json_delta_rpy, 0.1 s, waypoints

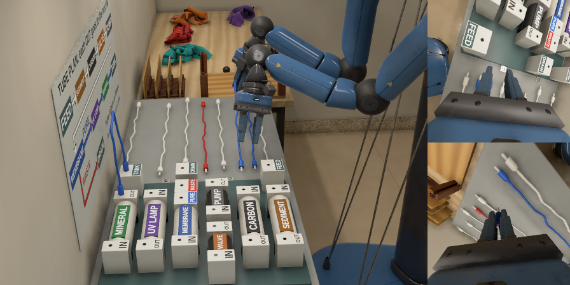R 385 -435 97, 27 -24 -93, -46 82 -34, 13. L 533 -33 118, 32 39 -87, 94 -23 24, 29. Base. Camera 1103 1199 848, -31 -82 -48, -93 37 -3

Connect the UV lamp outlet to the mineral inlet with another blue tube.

{"right": {"position": {"x": 7.4, "y": 18.6, "z": 5.0}, "rotation": {"roll": 12.0, "pitch": -4.6, "yaw": -0.4}, "grip": 0.00}, "left": {"position": {"x": -11.0, "y": -27.9, "z": -20.0}, "rotation": {"roll": -0.1, "pitch": 0.0, "yaw": 0.0}}, "base": {"forward": -0.2, "left": 0.1, "turn_left": 0.0}}
